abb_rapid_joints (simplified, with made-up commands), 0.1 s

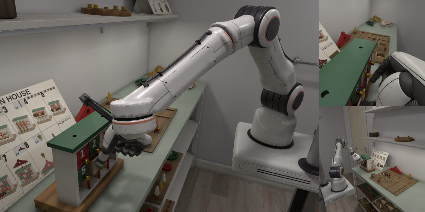R joints -56 42 79 -72 102 139, 551 398 1001, 47 -1 -88, -2 -100 0, 33, tips 21 29 177, 21 104 178, 9 61 105, -14 58 90, -31 56 82. Torso joints 568. Base. Camera 232 948 1427, 27 -88 -38, -94 -32 7
MoveAbsJ [-56.4,41.5,79.0,-71.6,101.7,138.7], v10, fine, tool0;
g_MoveTo 32.8;
Set_thumb [21.2,28.5,176.7];
Set_index [21.0,103.8,178.0];
Set_middle [9.2,61.4,104.5];
Set_ring [-14.3,58.0,89.7];
Set_little [-30.6,55.8,82.1];
Set_torso [568.4];
Set_base [0.0,0.0,0.0];

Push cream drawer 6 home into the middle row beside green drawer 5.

MoveAbsJ [-55.6,42.5,77.2,-72.0,101.8,137.6], v100, fine, tool0;
g_MoveTo 33.2;
Set_thumb [20.5,28.0,176.7];
Set_index [20.9,103.5,177.9];
Set_middle [9.2,61.8,105.5];
Set_ring [-14.1,58.0,92.0];
Set_little [-30.0,55.5,83.6];
